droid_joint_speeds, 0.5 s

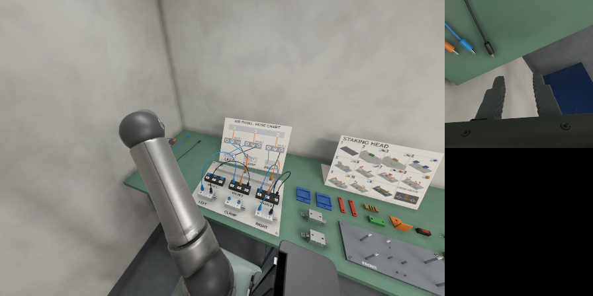R joints 29 39 -14 86 31 66 56, 525 -288 149, 13 33 -94, -93 38 1, 33. Torso joints 506. Base. Head -67 39. Camera -34 72 729, 31 -71 -63, -92 -40 0

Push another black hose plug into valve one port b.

[0.40, 0.85, 0.36, -1.03, 0.34, 0.78, -0.26, 0.70, 0.000, 0.000, 0.000, 0.000, 0.00, 0.00]
